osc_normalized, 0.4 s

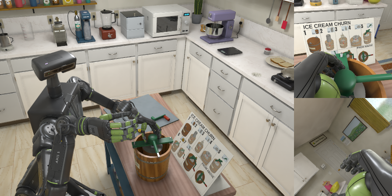R 423 -390 1446, 92 39 6, 37 -90 21, 58, tips 15 10 124, 21 82 126, 4 84 125, -12 84 122, -27 89 109. L 503 -22 1036, 26 -55 -80, -91 -41 -1, 61, tips 16 -9 124, 20 -85 125, 4 -85 125, -13 -81 122, -28 -82 110. Base. Camera 489 -1047 1946, -1 84 -54, 100 3 1

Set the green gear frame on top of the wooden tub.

[0.090, 0.286, -0.139, -0.418, 0.004, 0.170, 0.11, 0.000, 0.006, 0.000, 0.000, -0.022, -0.003, 0.000, -0.028, 0.000, 0.000, -0.027, 0.000, -0.002, -0.036, 0.001, 0.007, 0.018, 0.213, 0.009, 0.006, 0.002, -0.39, -0.003, -0.020, 0.004, 0.000, 0.022, 0.006, 0.001, 0.034, 0.003, 0.000, 0.000, 0.000, 0.000, 0.000, 0.000, 0.000, 0.000, 0.000]
